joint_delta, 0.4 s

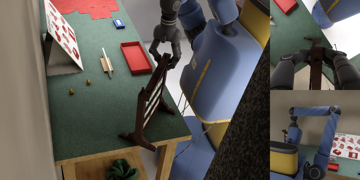R joints 151 9 -95 108 -66 60 59, 426 175 276, -4 3 -100, -78 62 5, 12, tips 0 -19 176, 15 8 174, -15 23 179. Torso joints 319. Base. Camera 830 1099 1010, -22 -71 -67, -97 24 6

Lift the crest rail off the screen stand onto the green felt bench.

R506502490498496505476488t500524488i500496499m500472488 B500500500
